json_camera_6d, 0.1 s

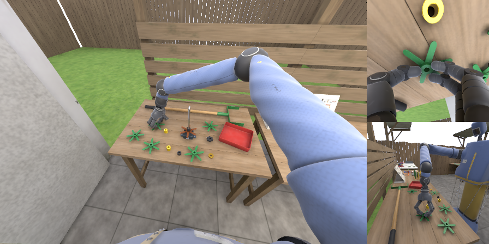R -212 17 953, -30 60 74, -63 45 -63, 17, tips 0 -25 159, 15 16 161, -15 12 161. Base. Head 1 43. Camera 688, 0 -73 -69
{"arm": {"position": [-0.212, 0.017, 0.953], "rotation": [0.715, 0.654, -0.247, -0.633, 0.455, -0.626], "gripper": 0.017, "thumb": [0.000, -0.025, 0.159], "index": [0.015, 0.016, 0.161], "middle": [-0.015, 0.012, 0.161]}, "base": [0.000, 0.000, 0.000], "head": [0.022, 0.750]}

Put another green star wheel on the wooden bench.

{"arm": {"position": [-0.212, 0.020, 0.957], "rotation": [0.714, 0.656, -0.246, -0.634, 0.455, -0.625], "gripper": 0.003, "thumb": [0.000, -0.021, 0.157], "index": [0.015, 0.012, 0.159], "middle": [-0.015, 0.009, 0.159]}, "base": [0.000, 0.000, 0.000], "head": [0.020, 0.751]}
